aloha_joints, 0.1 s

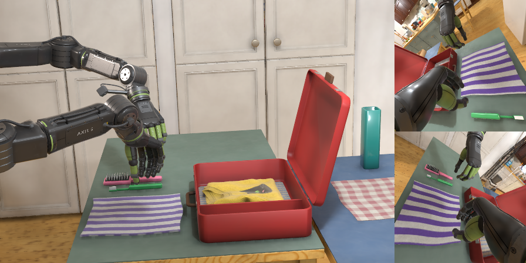R joints 67 35 -67 76 91 -62 -34, 567 -117 141, -1 2 -100, 39 92 2, 24, tips 15 23 124, 21 61 122, 4 65 124, -12 65 120, -26 64 108. L joints 85 33 -97 75 110 -46 -35, 571 93 141, 0 -1 -100, -38 92 -1, 25, tips 15 -22 125, 21 -60 123, 4 -65 124, -12 -64 120, -26 -64 108. Torso joints 418. Base. Camera 677 -1596 672, 2 96 -28, 100 -4 -5
[1.487, 0.582, -1.698, 1.315, 1.914, -0.807, -0.615, 0.26, 0.015, -0.022, 0.125, 0.021, -0.060, 0.123, 0.004, -0.065, 0.124, -0.012, -0.064, 0.120, -0.026, -0.064, 0.108, 1.175, 0.607, -1.170, 1.335, 1.580, -1.084, -0.592, 0.25, 0.015, 0.023, 0.124, 0.021, 0.061, 0.122, 0.004, 0.065, 0.124, -0.012, 0.065, 0.120, -0.026, 0.064, 0.108, 0.418, 0.000, 0.000, 0.000]

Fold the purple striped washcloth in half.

[1.494, 0.563, -1.735, 1.314, 1.847, -0.732, -0.457, 0.35, 0.015, -0.019, 0.124, 0.021, -0.069, 0.126, 0.004, -0.070, 0.125, -0.012, -0.070, 0.121, -0.027, -0.072, 0.109, 1.160, 0.621, -1.170, 1.331, 1.530, -1.033, -0.495, 0.34, 0.015, 0.021, 0.124, 0.021, 0.069, 0.125, 0.004, 0.070, 0.125, -0.012, 0.070, 0.121, -0.028, 0.072, 0.109, 0.418, 0.000, 0.000, 0.000]
